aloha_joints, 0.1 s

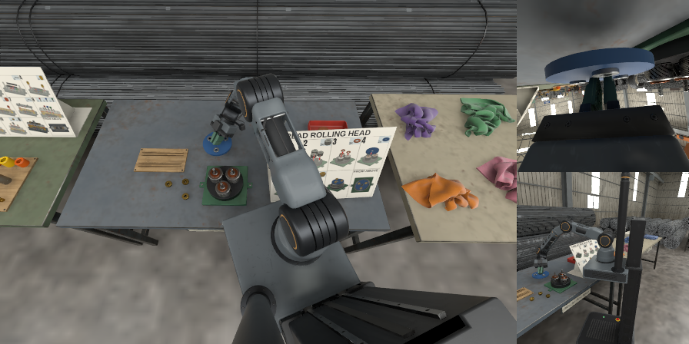R joints -2 68 71 45 69 41, 556 137 73, -29 65 -71, -92 -40 1, 7. Torso joints 572. Base. Head -20 63. Camera 1 145 800, 43 -16 -89, -34 -94 0
[-0.028, 1.192, 1.242, 0.780, 1.202, 0.708, 0.08, 0.572, 0.000, 0.000, 0.000, -0.351, 1.095]

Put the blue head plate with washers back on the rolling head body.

[-0.031, 1.036, 1.407, 0.785, 1.195, 0.701, 0.43, 0.572, 0.000, 0.000, 0.000, -0.350, 1.092]
